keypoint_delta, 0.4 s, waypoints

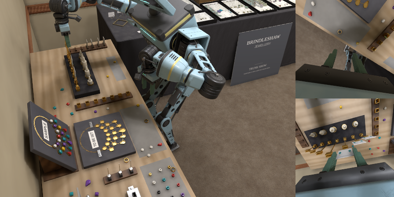R -431 750 1250, 2 100 0, 36 -1 -93, 49. L 17 851 978, 1 100 1, -66 0 75, 48. Base. Camera 1033, 1 68 73, 100 -2 0

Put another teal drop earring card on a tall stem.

R498511500502501490495501508 L500500500 B500500500
